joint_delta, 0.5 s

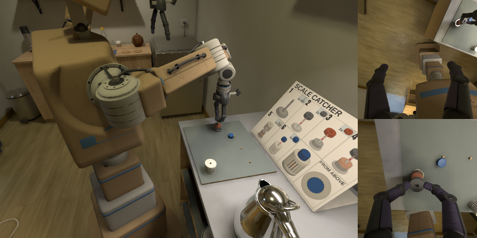R joints 99 -7 -125 46 -68 30 -103, 496 -126 85, 0 0 -100, -36 -93 0, 27, tips 0 -23 145, 0 20 146. L joints 163 3 -143 86 -56 74 -110, 366 186 420, 0 0 -100, 0 -100 0, 126, tips 0 75 146, 0 -74 147. Torso joints 534. Base. Camera -62 -643 623, 43 68 -60, 84 -54 0

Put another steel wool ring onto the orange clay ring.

R474495489485519491501485t500515494i500478491 B500500500
